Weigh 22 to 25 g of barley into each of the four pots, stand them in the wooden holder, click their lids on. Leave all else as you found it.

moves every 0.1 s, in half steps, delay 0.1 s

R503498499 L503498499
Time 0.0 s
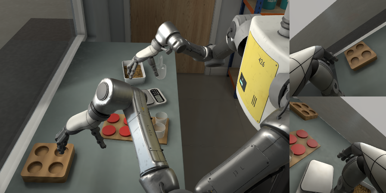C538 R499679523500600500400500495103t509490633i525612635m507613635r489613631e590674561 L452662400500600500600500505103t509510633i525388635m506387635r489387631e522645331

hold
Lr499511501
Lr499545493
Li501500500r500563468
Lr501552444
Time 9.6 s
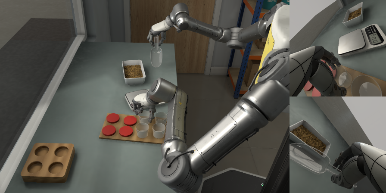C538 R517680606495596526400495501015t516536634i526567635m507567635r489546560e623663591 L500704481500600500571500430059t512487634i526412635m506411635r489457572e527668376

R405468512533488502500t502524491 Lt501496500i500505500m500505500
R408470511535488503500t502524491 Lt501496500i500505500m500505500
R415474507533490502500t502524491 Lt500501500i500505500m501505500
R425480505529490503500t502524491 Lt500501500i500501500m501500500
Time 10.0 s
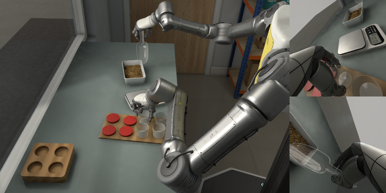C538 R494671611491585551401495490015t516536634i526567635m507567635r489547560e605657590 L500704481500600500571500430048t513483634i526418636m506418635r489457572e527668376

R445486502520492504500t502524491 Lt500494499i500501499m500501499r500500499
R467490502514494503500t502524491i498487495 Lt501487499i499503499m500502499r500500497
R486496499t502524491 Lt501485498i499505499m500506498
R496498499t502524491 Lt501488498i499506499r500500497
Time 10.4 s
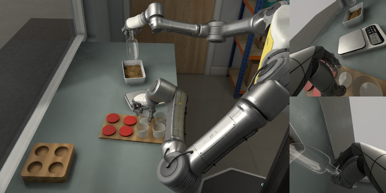C538 R481667613487576564401497484015t516536634i526567635m507567635r489547560e596654588 L500704481500600500571500430047t513482634i526418635m507419635r489457571e527668376

R501498498502500501500t502524491m499489496 Lt501488498i499508499m500508498r500500497
Rt502524491 Lt501488498r500500497
Rt501524491 Lt501488499r500500497
R503502499t501524491 L501496498t501487498m500506499r500499497
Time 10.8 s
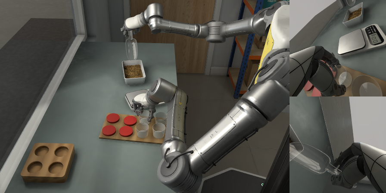C538 R480667613487575565401496484015t516535634i526567635m506567635r489547560e595654587 L500704481500600500571500430046t513481634i526419635m507419635r489457566e527668376

R503516497502500501500t501524491 L501482498t501487498i500506499r500499497
R501532496504500501500t501524491 L502466501t501486498r500499497
R502548494504500501500t501524491 L499442508500498500500t501487498
R503560493504500501500t501524491 L497426523500496500500t501487498r500499498
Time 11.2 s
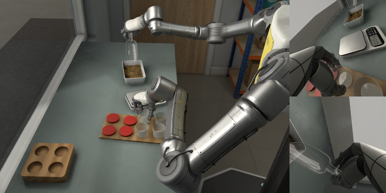C538 R480671612486574566401496484015t516535634i526567635m506567635r489547560e596656586 L500701481500600500572500430046t513481634i526419635m507419635r489456563e526666376

R503558486496500500500t501524491 L494444554500492500500t501487498e462480569
R504550480484500498500t501524491 L488472585500490500500t501487498r500498499
R504542478475500497500t501524491m500489495 L486490602498488499500t501487498
R505538476472500495500t501524491 L487500604500488500500t501487498
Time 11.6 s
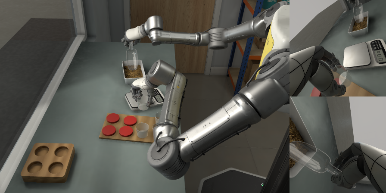C538 R481683610487577563401496484015t516535634i526567635m506567635r489547560e597661583 L498690492500600500575500434046t513481634i526419635m507419635r489454561e519663389

R507532472472500495500t501524491 L486504602502488501500t501487498
R506528468472500495500t501524491 L487510594502488501500t501487498i499506499
R506524464474500496500t501524491 L491528565501490503500t501487498
R507522460477500497500t501524491 L496544533501494503500t501487498e511510532
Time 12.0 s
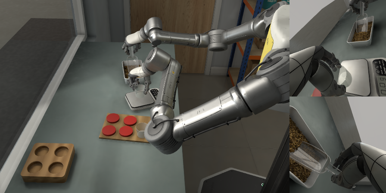C538 R482692603490589545401496485015t516535634i526566635m507567635r489547560e597663581 L495691514501600500581499441046t513481634i526419635m507419635r489453560e517663413

R506520457477500497500t501524491 L498540510t501487498
R507516462474500496500t501524491 L500528500t501487498
R504506484469500496500t501524491 L501514496t501487498
R500498506465500495500t501524491 Lt501487498
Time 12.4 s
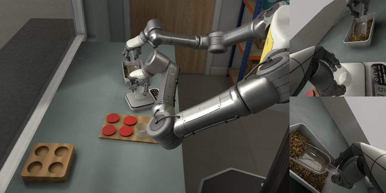C538 R483697595492596528401496486015t516535634i526566635m507567635r489547560e597665580 L494699519500600500582500443046t513481634i526419635m507419635r489453560e520665417

R498492521464500494500t501524491 L503500499t501487498
R499492525462500493500t501524491 Lt501487498
R498488521461500495500t501524491 Lt501487498
R499486514463500496500t501524491 Lt501487498
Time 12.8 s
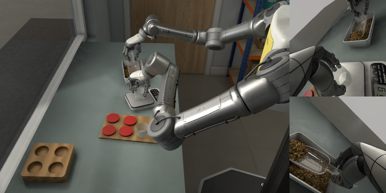C538 R483698597496600501401496487015t516535634i526566635m507566635r489547560e594660582 L494700519500600500582500443046t513481634i526419635m507419635r489453560e520666417

R502486505463500496500t501524491 Lt501487498
R505484498464500494500t501524491 Lt501487498
R511482487464500494500t501524491 Lt501487498
R516480481465500495500t501524491 Lt501487498
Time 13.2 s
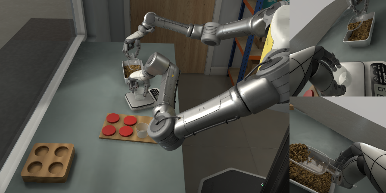C538 R483695598500596473401496488015t516535634i526566635m507566635r489547560e588654583 L494700519500600500582500443046t513481634i526419635m507419635r489453560e520666417

R517482479472500495500t501524491 Lt501487498
R514484482480500496500t501524491 Lt501487498
R509490488488500497500t501524491 Lt501487498
Rt501524491 Lt501487498
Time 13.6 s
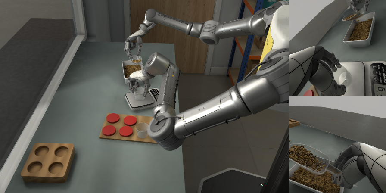C538 R486692594503588453401497488015t516535634i526566635m507566635r489547560e588653583 L494700519500600500582500443046t513481634i526419635m507419635r489453560e520666417

Rt501524491 Lt501487498
Rt501524491 Lt501487498
Rt501524491 Lt501487498
Rt501524491 Lt501487498
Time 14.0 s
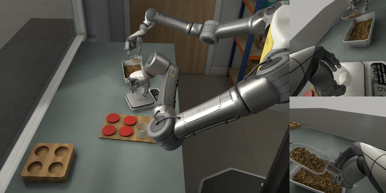C538 R486691593503587451401497488015t516535634i526566635m507566635r489547560e588652583 L494700519500600500582500443046t513481634i526419635m507419635r489453560e520666417

Rt501524491 Lt501487498
Rt501524491 Lt500491499i499504500m500504499
Rt501524491m499490496 Lt500498500i500501500m500501500
Rt501524491 Lt500501500i500499500m500499500
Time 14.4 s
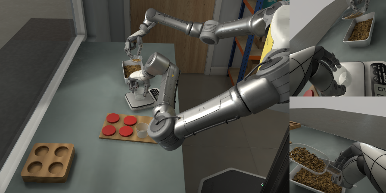C538 R486691593503587451401497488015t516535634i526566635m507566635r489547560e588652583 L494700519500600500582500443046t513481634i526419635m507419635r489453560e520666417

Rt501524491
Rt501524491 Lt500501500i500499500m500499500
Rt501524491 Li500499500m500499500
Rt501524491 Lt499503500i500496500m500496500
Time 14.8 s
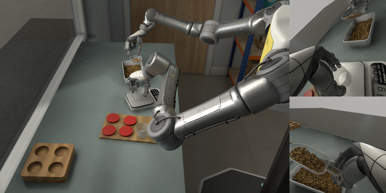C538 R486691593503587451401497488015t516535634i526566635m506566635r489547560e588652583 L494700519500600500582500443049t513483634i526418635m507418635r489453560e520666417

Rt500524491 Lt499506500i500493500m500492500r500502504
Rt500524491 Lt499506500i500492500m500492500r500501506
Rt500524491m500490496 Lr500501506
Rt500524491 Lr500501506
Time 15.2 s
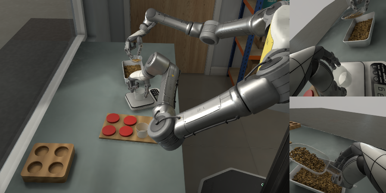C538 R486691593503587451401497488015t516535634i526566635m506566635r489547560e588652583 L494700519500600500582500443061t512489634i526411635m507410635r489455564e520666417

Rt500524491
R503496499502500501500t500524491 L501492496r500501503
R500492506508500501500t500524491 L501478496i499500500r500501502
R499486514516502502500t500524491 L501460492
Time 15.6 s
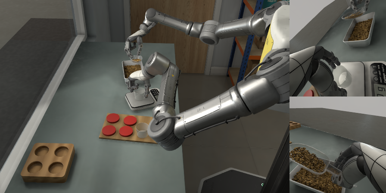C538 R486691593503588452401497488015t516535634i526566635m507566635r489547560e588652583 L494699519500600500582500443065t512490634i526408635m507409635r489456570e520666417

R498480521526502504500t500524491 L504440480
R500478526535500505500t500524491 L510434459
R500474526536500506500t500524491 L515456424e487490441
R499476523537500504500t500524491 L520482400
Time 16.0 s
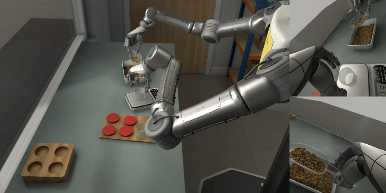C538 R485689598501594465401497489015t516535634i526566635m507566635r489547560e590652586 L494690517500600501582501443065t512490634i525408635m507409635r489457571e517663414

R499474519537500504500t500524491 L520490396
R499476514536500506500t500524491 L518494406
R499478514536500506500t500524491 L515496430
R499480513535502503500t500524491 L511498457
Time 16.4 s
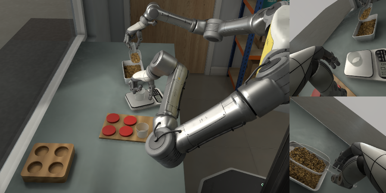C538 R485684605497600496401497488015t516535634i526566635m507566635r489547560e593651588 L499685495499600501582501443065t512490634i525408635m507409635r489457571e518664395

R502482507535502503500t500524491 L506500479
R501490503536500506500t500524491
R502502501535500505500t500524491 L501498498
R501518496531500504500t500524491
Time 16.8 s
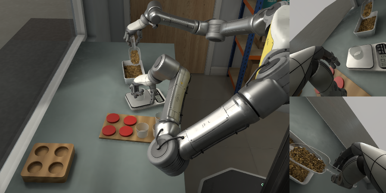C538 R484680609494597523401497488015t516535634i526566635m507566635r489547560e596653589 L500685489500600500582500443065t512490634i525408635m507409635r489457571e519665390

R500536494525500503500t500524491
R503548488514500501500t500524491
R505546476t500524491
R507538462t500524491
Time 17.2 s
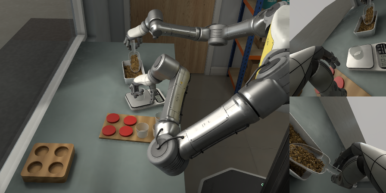C538 R484688609492591540401497487015t516535634i526566635m507566635r489547560e598658586 L500685489500600500582500443065t512490634i525408635m507409635r489457571e519664390

R507528455494500500500t500524491
R509524456487500499500t500524491
R506520457484500498500t500524491
R505518461482500497500t500524491
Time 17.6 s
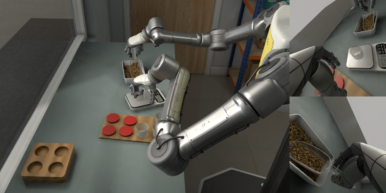C538 R485695600492593536401497488015t516535634i526566635m507566635r489547560e600664583 L500685489500600500582500443065t512490634i525408635m507409635r489457571e519664390

R504514474475498497500t500524491
R504506489469498496500t500524491
R502498507465500495500t500524491
R499494519464500494500t500524491
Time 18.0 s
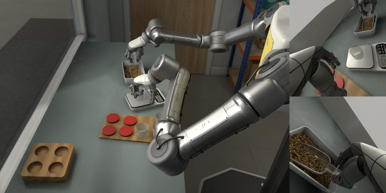C538 R486699594494598519401497487015t516535634i526566635m507566635r489547560e600664582 L500685489500600500582500443065t512490634i525408635m507409635r489457571e519664390

R497490523463500496500t500524491
R498488521463500496500t500524491
R500486515463500496500t500524491
R502486507464500494500t500524491
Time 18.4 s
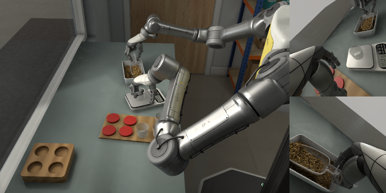C538 R485698597498600491401497488015t516535634i526566635m507566635r489547560e595658584 L500685489500600500582500443065t512490634i525408635m507409635r489457571e519664390

R501484496465500495500t500524491
R501482486465500497500t500524491
R503480477463500496500t500524491
R502476473467500496500t500524491
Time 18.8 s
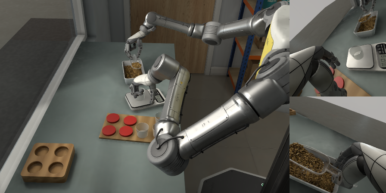C538 R486695596502594465401497489015t516535634i526566635m507566635r489547560e590654584 L500685489500600500582500443065t512490634i525408635m507409635r489457571e519664390

R503478475474500496500t500524491
R504484480482500497500t500524491
Rt500524491
Rt500524491
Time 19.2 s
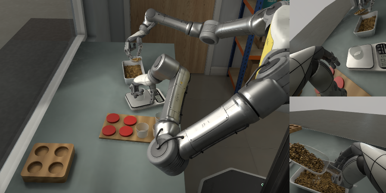C538 R486691591504584446401498489015t516535634i526566635m507566635r489547560e587652583 L500685489500600500582500443065t512490634i525408635m507409635r489457571e519664390

Rt500524491
Rt500524491
Rt500524491
Rt500524491
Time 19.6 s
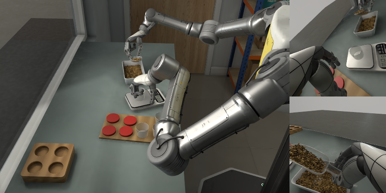C538 R486691590504584446401498489015t516535634i526566635m507566635r489547560e587652583 L500685489500600500582500443065t512490634i525408635m507409635r489457571e519664390

Rt500524491
R502496494t500524491
R504494489503502499500t500524491
R507494492505502498500t500524491
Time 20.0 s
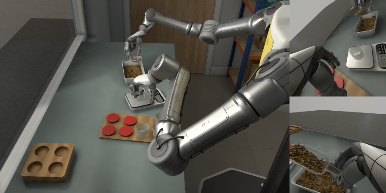C538 R486691590504584446401498489015t516535634i526566635m507566635r489547560e587652583 L500685489500600500582500443065t512490634i525408635m507409635r489457571e519664390

R504496517t500524491
R499498530t500524491
R500496500t500524491
R504496467t500524491
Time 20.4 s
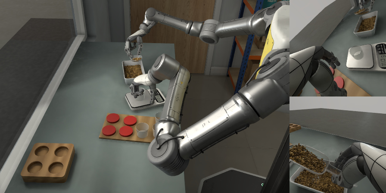C538 R486690593505585448401499490015t516535634i526566635m507566635r489547560e587651584 L500685489500600500582500443065t512490634i525408635m507409635r489457571e519664390

R507496471t500524491
R505496487t500524491
Rt500524491
Rt500524491
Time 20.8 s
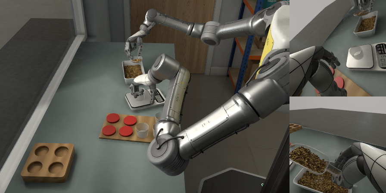C538 R487690589505585448401499490015t516535634i526566635m507566635r489547560e589654584 L500685489500600500582500443065t512490634i525408635m507409635r489457571e519664390

Rt500524491
Rt500524491
Rt500524491
R502494494504500501500t500524491
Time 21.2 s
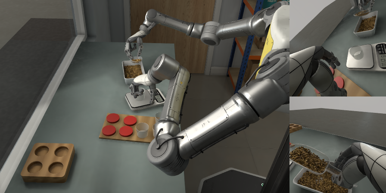C538 R487690589505585448401499490015t516535634i526566635m507566635r489547560e589654584 L500685489500600500582500443065t512490634i525408635m507409635r489457571e519664390

R503486486510500502500t500524491
R503478475518498503500t500524491
R504468463528498505500t500524491
R506464451535500505500t500524491
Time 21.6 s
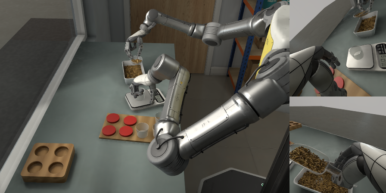C538 R487688587504589455401499489015t516535634i526566635m507566635r489547560e592655584 L500685489500600500582500443065t512490634i525408635m507409635r489457571e519664390

R506464442535500505500t500524491
R508472432535498505500t500524491
R509484422535498503500t500524491
R510498416531500504500t500524491
